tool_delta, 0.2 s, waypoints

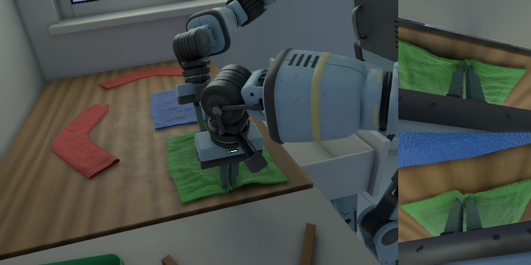R -25 407 700, 7 93 -37, 98 0 20, 7. L 14 408 494, -5 98 20, -98 -1 -21, 6. Base. Camera 1225, -5 51 86, 99 10 0

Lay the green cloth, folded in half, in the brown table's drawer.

R499500498500500500499 L500500498501501500499 B499500500
